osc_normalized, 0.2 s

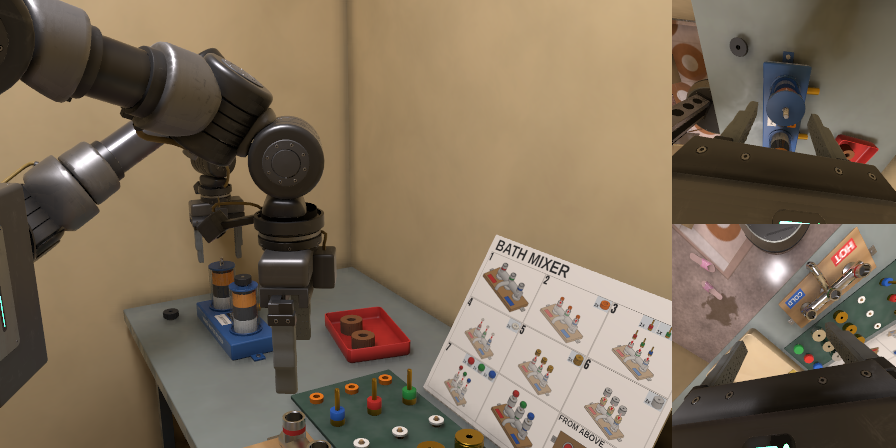R 525 -49 296, 0 0 -100, 0 100 0, 110. L 261 696 157, 0 0 -100, 92 39 0, 70. Base. Camera 623 -707 623, -7 96 -27, 100 7 -2

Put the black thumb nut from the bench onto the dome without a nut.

[0.000, 0.000, 0.000, 0.000, 0.000, 0.000, -1.00, -0.072, 0.006, 0.097, 0.004, -0.001, 0.160, -0.02, 0.000, 0.000, 0.000]
